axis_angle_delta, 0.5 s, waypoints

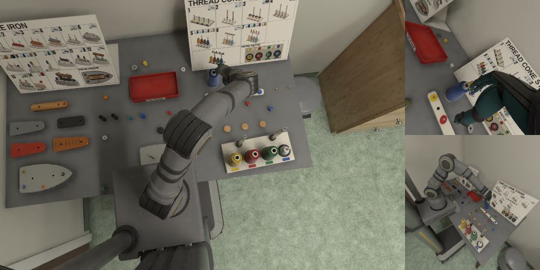R 444 -252 152, -1 0 -100, 96 29 -1, 62, tips 13 2 105, 17 77 106, 3 77 106. Base. Camera 64 -116 1095, 19 -3 -98, -15 -99 0

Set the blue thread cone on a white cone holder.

position: 6.2 2.3 -2.7; rotation: 0.01 0.00 -1.00 4.7; gripper: 6.2; thumb: 0.0 0.0 0.0; index: 0.0 0.0 0.0; middle: 0.0 0.0 0.0
